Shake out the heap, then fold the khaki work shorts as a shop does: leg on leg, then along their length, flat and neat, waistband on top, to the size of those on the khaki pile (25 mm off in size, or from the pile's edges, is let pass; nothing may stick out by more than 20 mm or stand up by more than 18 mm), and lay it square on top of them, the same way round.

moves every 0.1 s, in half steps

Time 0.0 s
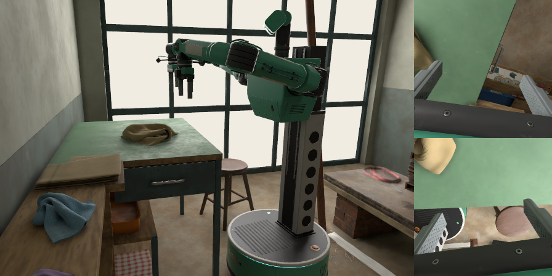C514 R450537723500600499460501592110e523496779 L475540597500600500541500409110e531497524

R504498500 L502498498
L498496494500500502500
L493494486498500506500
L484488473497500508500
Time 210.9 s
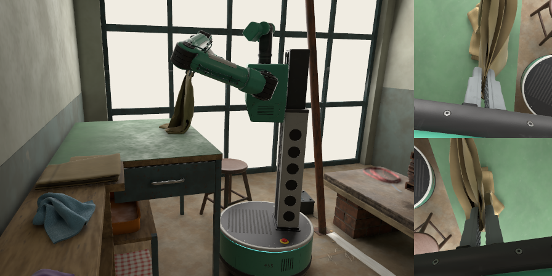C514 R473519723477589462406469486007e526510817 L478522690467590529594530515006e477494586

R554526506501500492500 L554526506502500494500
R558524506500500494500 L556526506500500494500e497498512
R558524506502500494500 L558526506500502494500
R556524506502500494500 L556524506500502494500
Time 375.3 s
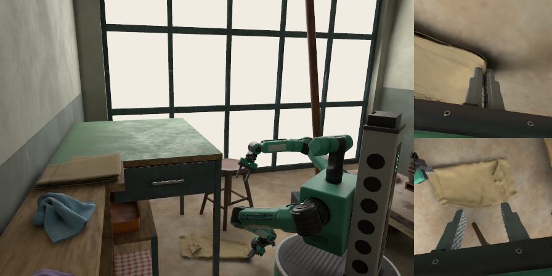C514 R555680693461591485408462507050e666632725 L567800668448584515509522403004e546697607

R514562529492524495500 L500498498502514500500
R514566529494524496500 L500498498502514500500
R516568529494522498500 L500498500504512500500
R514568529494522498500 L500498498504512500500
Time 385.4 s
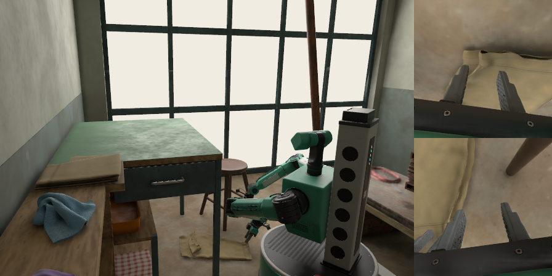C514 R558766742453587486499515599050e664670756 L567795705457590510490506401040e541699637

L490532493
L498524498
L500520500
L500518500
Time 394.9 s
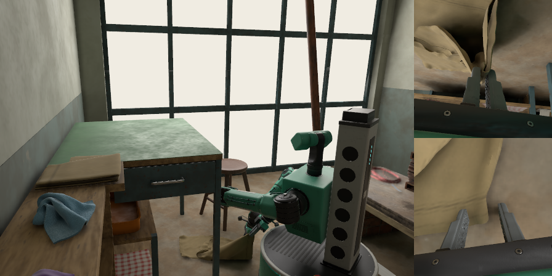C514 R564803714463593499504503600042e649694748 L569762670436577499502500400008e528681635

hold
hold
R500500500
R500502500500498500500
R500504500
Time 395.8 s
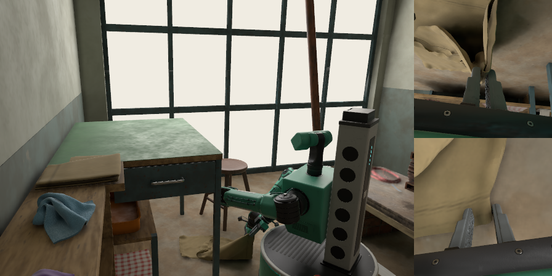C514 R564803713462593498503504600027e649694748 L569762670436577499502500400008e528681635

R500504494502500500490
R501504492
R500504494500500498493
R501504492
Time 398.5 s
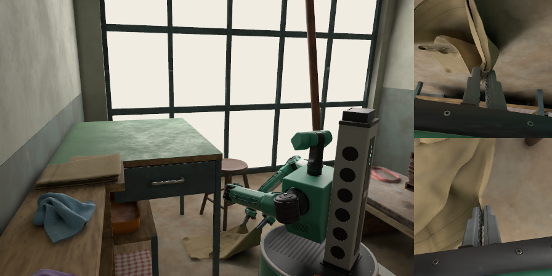C514 R566776728461592495503506600004e659673755 L583757681438579504496502400008e538679643

R512462533498500502500e526474506 L525494522504504498500
R510464531498500502500 L523496520502506498500
R508464527 L521494519502506498500
R509470523498500502500 L519496517502506496500
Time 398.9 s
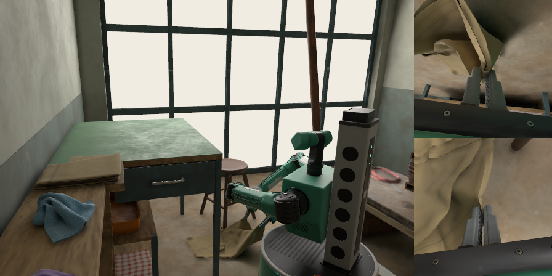C514 R568769734460591494502508600004e665668756 L588756685440580507493503400008e542679645

R509476519 L515496515502506496500
R507482513498500502500 L511496511502504496500
R503488508 L508498507502504498500
R500492504498500500500 L504498502
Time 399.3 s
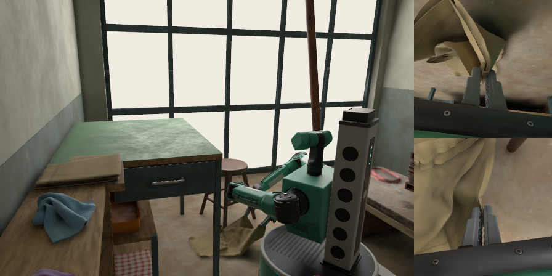C514 R569766736459591492502510600004e669666756 L590756688442581510489505401008e543679646

L502498500502502500500
hold
hold
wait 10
R502494500 L500496500
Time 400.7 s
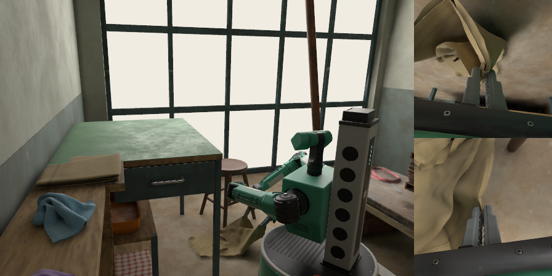C514 R569766736459591492502510599004e669666756 L590756688442581511489505401008e543679646

R502490500e498492500 L500490500e498498498
R500482500e498484500 L500482500e498490498
R500474498e498478500 L500476498e500480500
R500470498e498472500 L500472498e500472500
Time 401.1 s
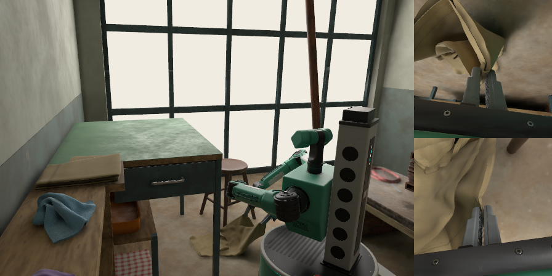C514 R569762736459591492502510599004e669663756 L590752688442581511489505401008e543676646

R500464500e498466500 L500464498e500466500
R500458500e500464500 L500458500e500462500
R500452500e502460500 L500452500e500460500
R500448498e504458500 L500448500e500456500
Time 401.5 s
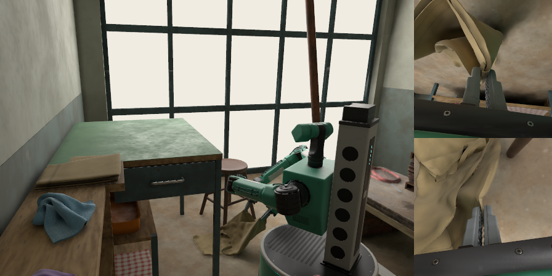C514 R569753737459591492502510599004e669655756 L590743688442581511489506401008e543668646

R500448498e502456500 L500450498e500454500
R502452498e500456500 L500452498e500454500
R500452500e500454500 L500454500e500456500
R500454500e498456500 L500454500e500458500
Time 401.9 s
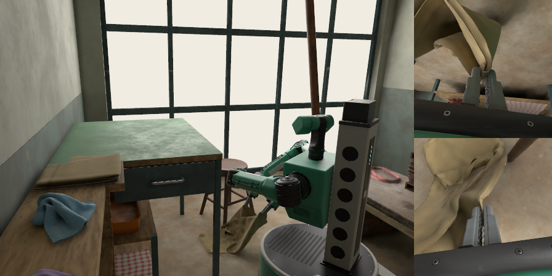C514 R569743737459591492502510599004e669645756 L590733688442581511489505401008e543658646

R500454500e500458500 L500456500e500458500
R500456500e500460500 L500456498e500458500
R500454498e500458500 L500454498e500458500
R500456498e498460500 L500456498e500460500
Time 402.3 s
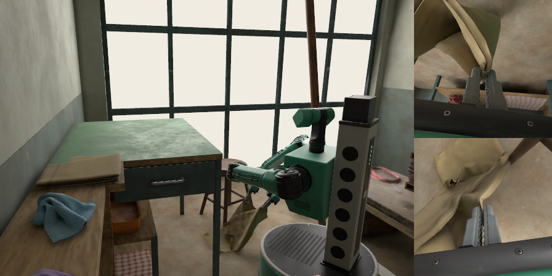C514 R569734736459591491502510599004e669636756 L590724688442581511489505401008e543649646

R502456500e500462500 L500458500e500460500
R502458500e500462500 L500460500e500462500
R502456502e500462500 L500458498e500462500
R500496498 L502494498 B500500500
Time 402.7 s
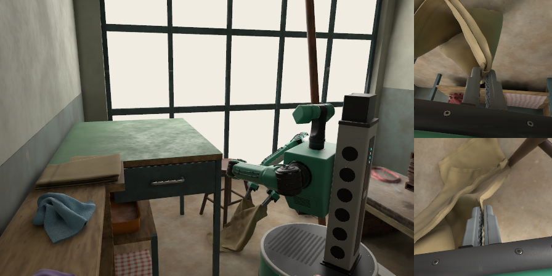C514 R569731736460591491502510599004e669631757 L590721688442581511489506401008e542645646

hold
hold
R502496500
hold
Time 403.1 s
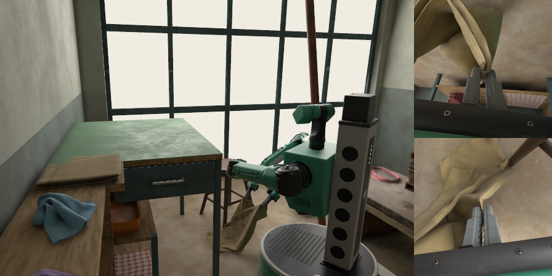C514 R569730736460591491502510599004e669631757 L590721688442581511489505401008e543645646

hold
hold
hold
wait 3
R492496493
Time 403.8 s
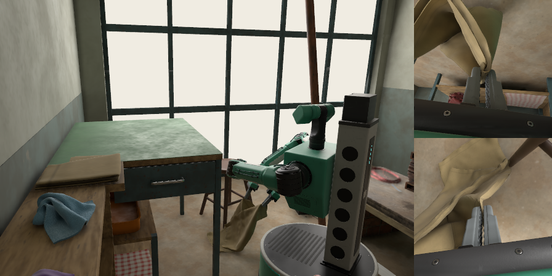C514 R568730736460591491502510599004e669631757 L590721688442581511489505401008e543645646

R479494487
R462492473
R448492465
R439492458e432504492
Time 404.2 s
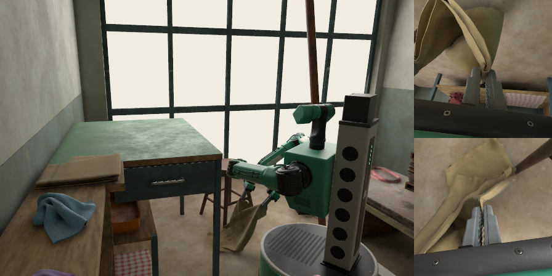C514 R560730730460591491502510599004e662632756 L590721688442581511489505401008e543645646

R435490454502500502500e429502489
R437488454e433502488
R441490456e437506486
R443486458e439502484
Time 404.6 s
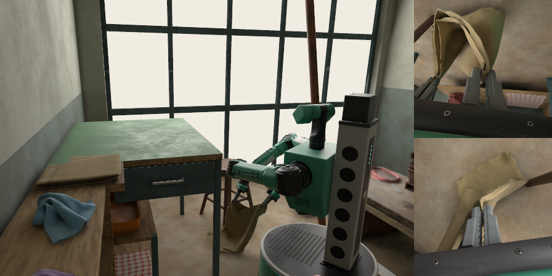C514 R546728721459591492502510600004e647633754 L590721688442581511489506401008e543645646

R447488456
R449486455
R447486452
R447486452
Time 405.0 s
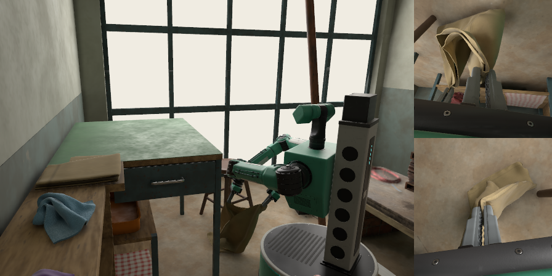C514 R535726711459591492502510599004e635633750 L590721688442581511489505401008e543644646

R451488455e445500476
R457488459
R462488465
R474490474
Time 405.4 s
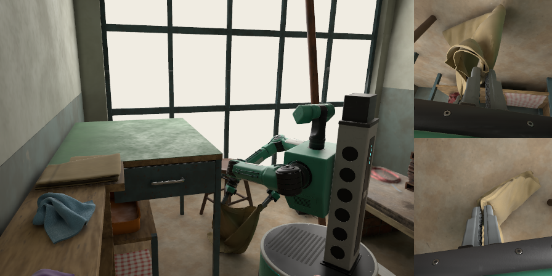C514 R526724703459591492502510599004e625633745 L590721688442581511489505401008e543645646

R483494483
R493496491
hold
R500496498
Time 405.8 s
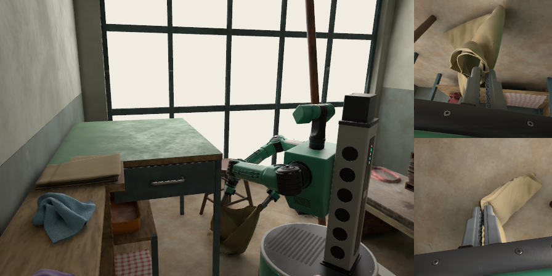C514 R525723701459591492502510599004e623634744 L590721688442581511489505401008e543644646

hold
hold
hold
hold
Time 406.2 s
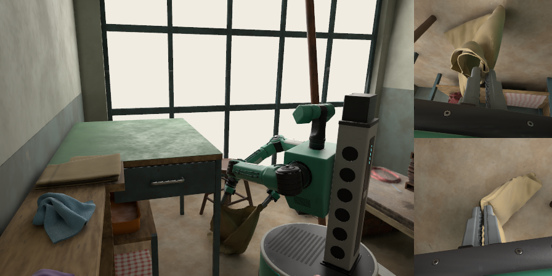C514 R525723701459591492502510599004e623634744 L590721688442581511489505401008e543644646

hold
hold
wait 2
R500496500 L500496498
R500484500e496486498 L500484498e498488498
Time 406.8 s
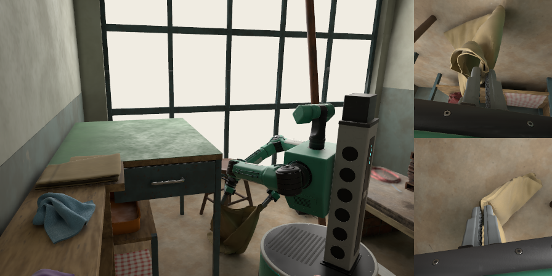C514 R525723701459591492502510599004e623634744 L590721688442581511489505401008e543644646

R500468498e496468498 L500468500e498472498
R500456498e496460498 L500458500e500460500
R502462498e498466498 L500462498e500462500
R500472500e498476500 L500472498e500472500
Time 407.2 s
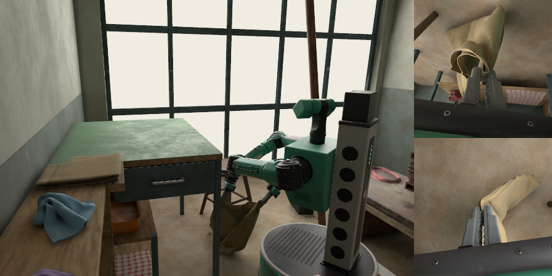C514 R525716701459591492502510599004e623626744 L590713688442581511489505401008e542637646

Re496494498
hold
hold
hold
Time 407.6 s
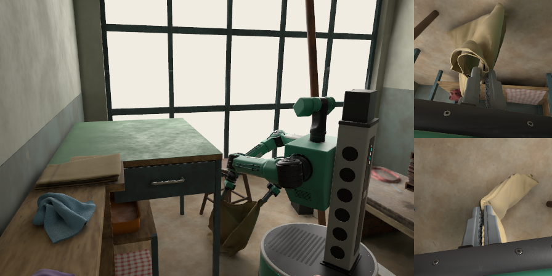C514 R525715701459591492502510599004e623625744 L590712688442581511489505401008e543636646

hold
hold
L500496500
R500488498e498494500 L500488500e498494498
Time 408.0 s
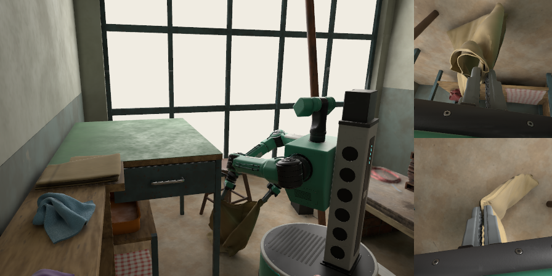C514 R525715701459591492502510599004e623625744 L590712688442581511489505401008e543636646

R500474498e498478500 L500474498e498478498
R500458498e498464500 L502460498e500462500
R500454498e498460500 L502454498e500458500
R500460500e498464498 L500460498e500462500
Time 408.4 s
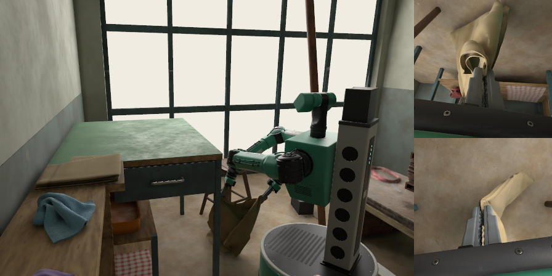C514 R525708701459591492502510599004e623618744 L590705688442581511489506401004e543629646

R500474500e498478498 L500474498500500500490e498476498
L500490500
hold
hold
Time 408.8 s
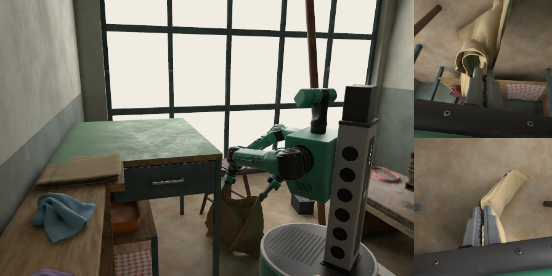C514 R525705701459591492502510599004e623615744 L590702688442581511489505401004e543626646

hold
hold
hold
hold
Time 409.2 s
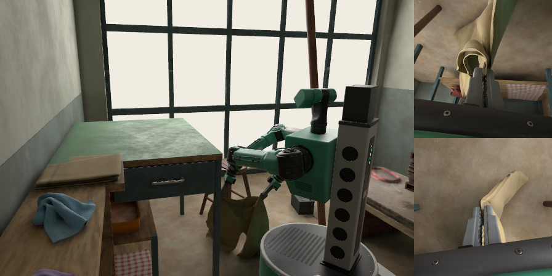C514 R525705701459591492502510599004e623615744 L590702688442581511489505401004e543626646

hold
hold
hold
hold
